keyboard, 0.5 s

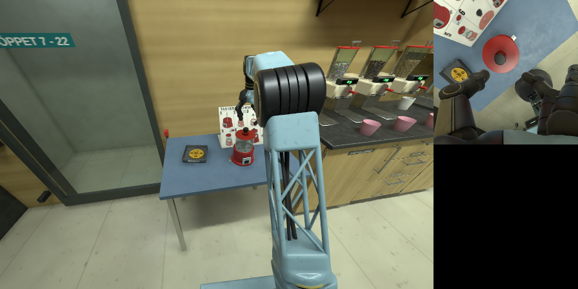R 177 393 791, 5 100 5, 79 -1 -61, 68, tips 0 -46 176, 30 123 159, 0 45 178, -30 123 158. Base. Head -6 35. Camera 702, 0 58 81, 100 0 0

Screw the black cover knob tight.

> r25 s49 i7 q18 l3 z3 index 0 1 -1
